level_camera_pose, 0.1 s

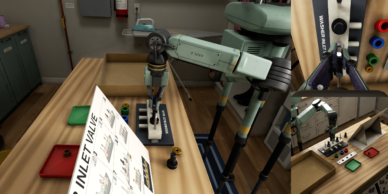R 50 405 614, 0 100 0, -100 0 -2, 9. Base. Camera 1383, 2 52 85, 100 -4 0
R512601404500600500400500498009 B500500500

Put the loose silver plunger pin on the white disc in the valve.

R512602404500600500400500498007
